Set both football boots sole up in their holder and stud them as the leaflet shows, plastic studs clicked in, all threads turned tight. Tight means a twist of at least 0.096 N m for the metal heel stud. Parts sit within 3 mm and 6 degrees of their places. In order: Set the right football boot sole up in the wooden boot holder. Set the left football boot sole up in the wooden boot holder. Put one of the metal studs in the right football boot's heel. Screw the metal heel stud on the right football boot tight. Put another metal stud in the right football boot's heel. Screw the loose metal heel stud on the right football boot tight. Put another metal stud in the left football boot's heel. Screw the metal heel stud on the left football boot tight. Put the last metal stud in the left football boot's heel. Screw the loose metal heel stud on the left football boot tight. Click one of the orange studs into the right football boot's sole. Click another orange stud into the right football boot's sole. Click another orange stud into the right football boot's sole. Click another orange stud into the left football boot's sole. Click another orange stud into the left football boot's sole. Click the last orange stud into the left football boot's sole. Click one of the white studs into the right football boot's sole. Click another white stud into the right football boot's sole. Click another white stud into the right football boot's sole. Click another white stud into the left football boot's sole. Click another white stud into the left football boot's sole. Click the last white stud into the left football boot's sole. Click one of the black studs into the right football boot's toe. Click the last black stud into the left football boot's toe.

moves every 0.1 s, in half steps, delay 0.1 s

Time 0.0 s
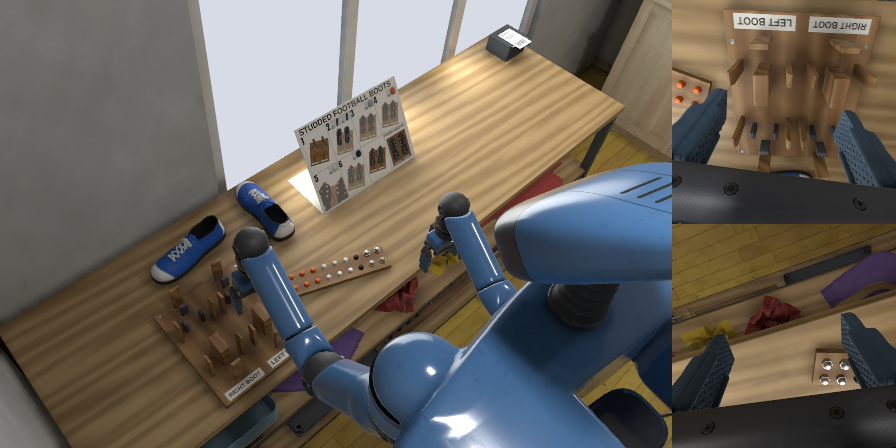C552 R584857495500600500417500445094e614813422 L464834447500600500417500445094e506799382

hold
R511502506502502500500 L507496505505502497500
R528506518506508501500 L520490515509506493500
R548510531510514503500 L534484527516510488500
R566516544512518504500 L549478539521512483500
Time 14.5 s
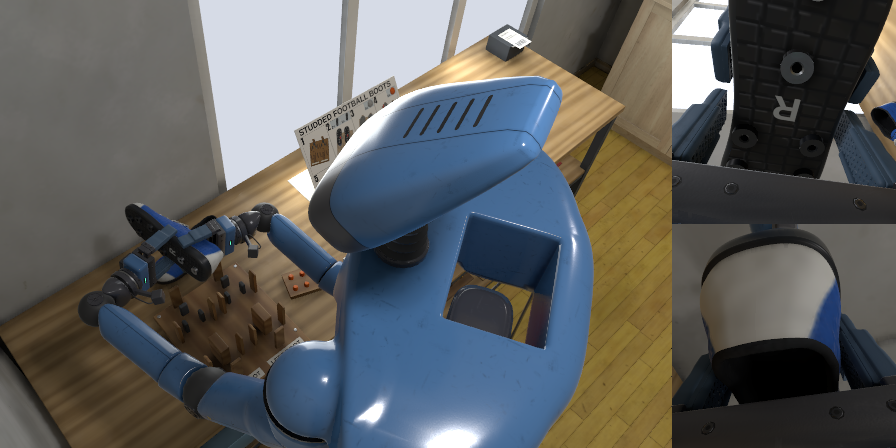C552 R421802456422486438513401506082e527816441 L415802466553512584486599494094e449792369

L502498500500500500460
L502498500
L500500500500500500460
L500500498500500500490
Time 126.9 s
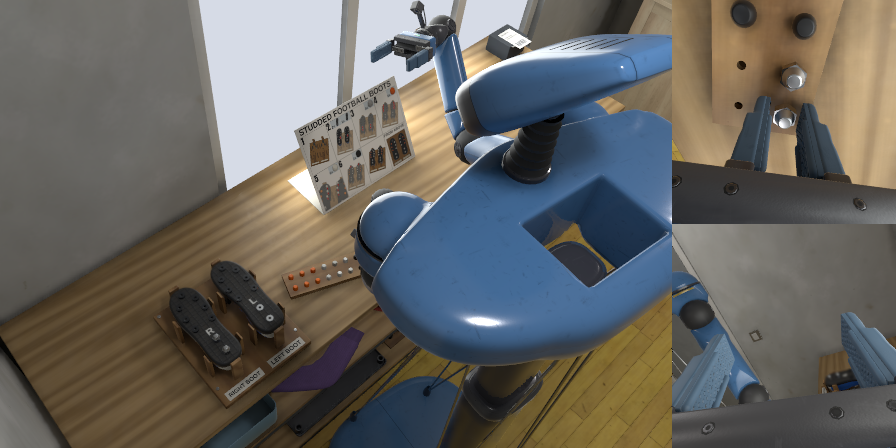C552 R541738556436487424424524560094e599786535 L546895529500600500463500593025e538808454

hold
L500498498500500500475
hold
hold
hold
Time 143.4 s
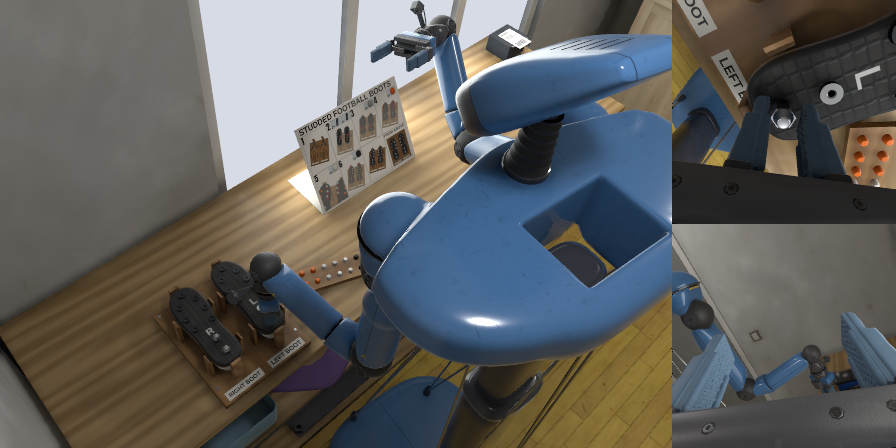C552 R541738556436487424424524560094e599786535 L470869455500600500475500597027e531822406

L500500498500396502500
L500500500500396500500
L500500500500396500500
L500498500500394500500
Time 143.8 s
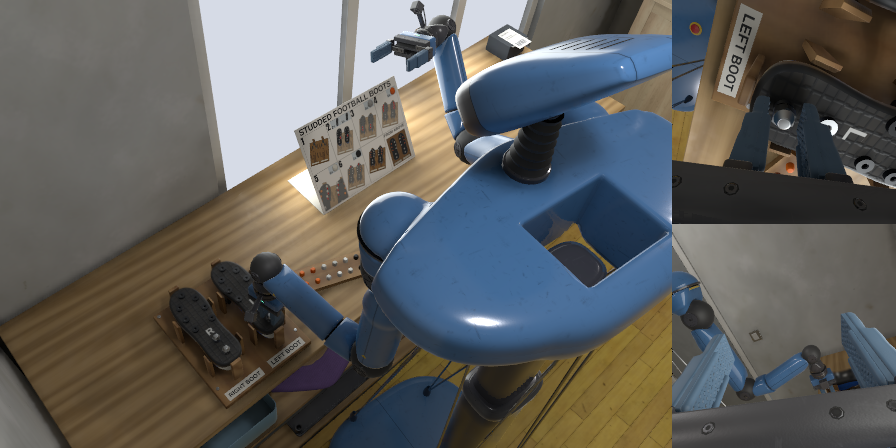C552 R541738556436487424424524560094e599786535 L470869455500600500413500550027e532822406

L500500500500394500500
L500500500500396500500
L500500500500396500500
L500498500500396500500
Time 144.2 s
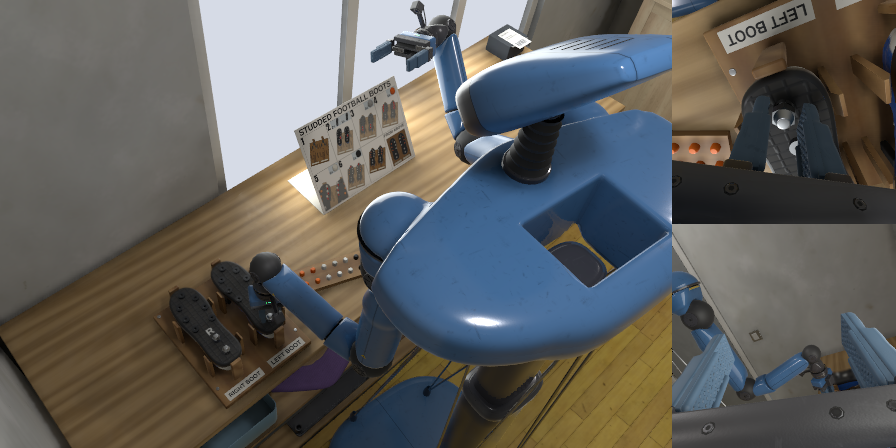C552 R541738556436487424424524560094e599786535 L470869455500600500404500471027e532822406

L500498498500396500500
L500500498500396500500
L502500500500394500500
L502500500500394500500
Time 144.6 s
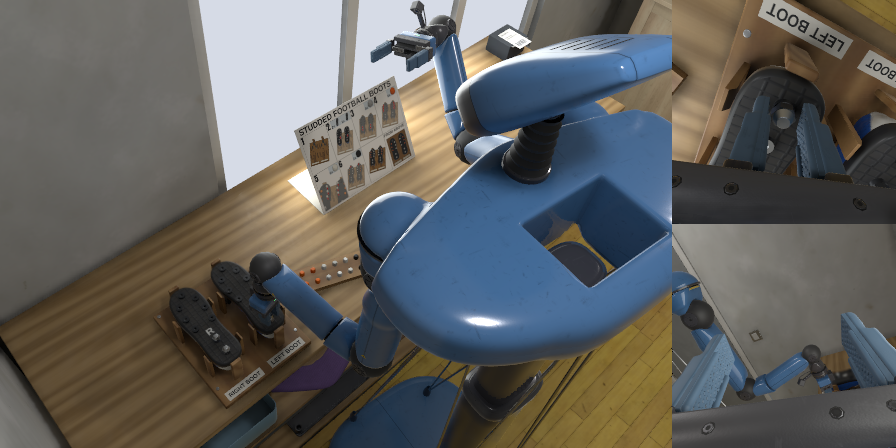C552 R541738556436487424424524560094e599786535 L470869455500600500454500411027e531822406

L500500500500396500500
L500500500500396500500
L500498500500396500500
L500498500500396500500
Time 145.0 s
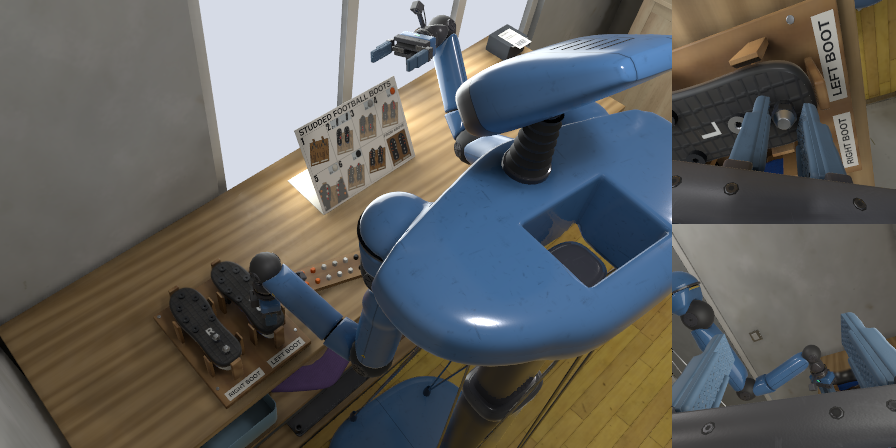C552 R541738556436487424424524560094e599786535 L470869455500600500533500406027e531822406

L500500500500396500500
L500500500500396500500
L500500500500396502500
L500500500500396502500
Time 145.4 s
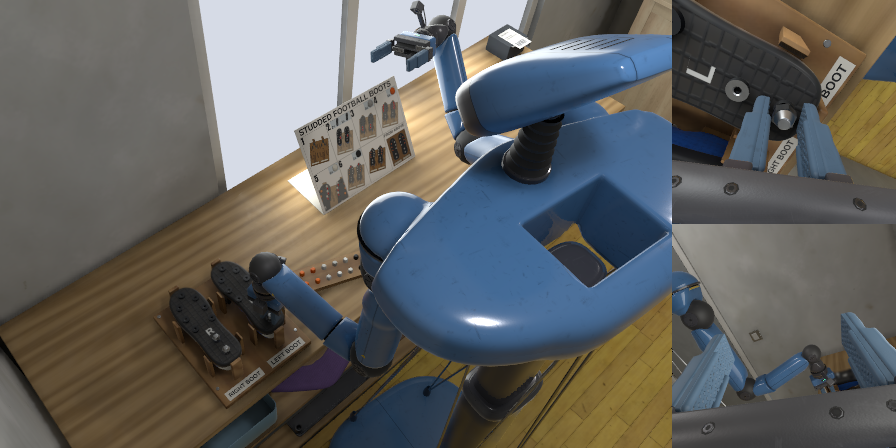C552 R541738556436487424424524560094e599786535 L470869455501600500591499458027e531822406

L500498498500396500500
L500498498500420500500
L500500500500462500500
hold
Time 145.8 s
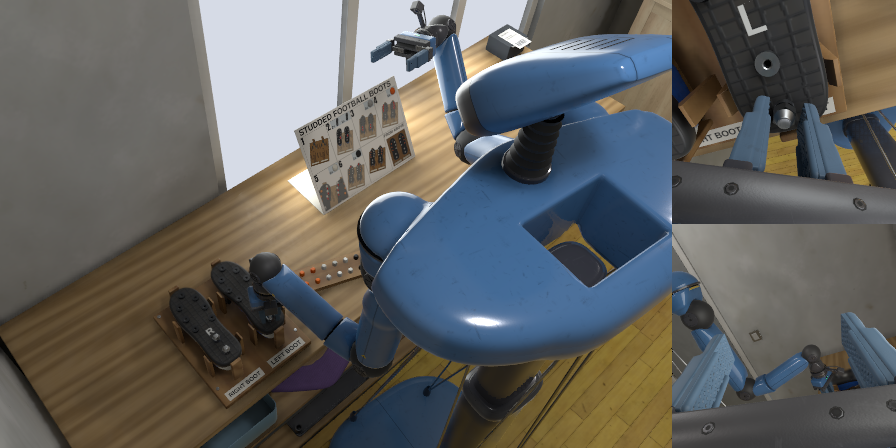C552 R541738556436487424424524560094e599786535 L470869455500600500596500529027e532822406

hold
L500498500500500500486
hold
hold
hold
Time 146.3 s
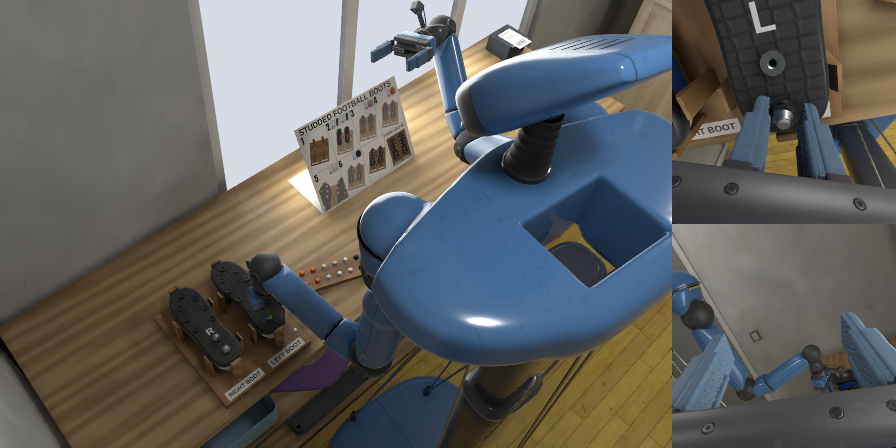C552 R541738556436487424424524560094e599786535 L470869455500600500594500534026e531822406

hold
hold
L500500500500524500500
L500500500500568500500
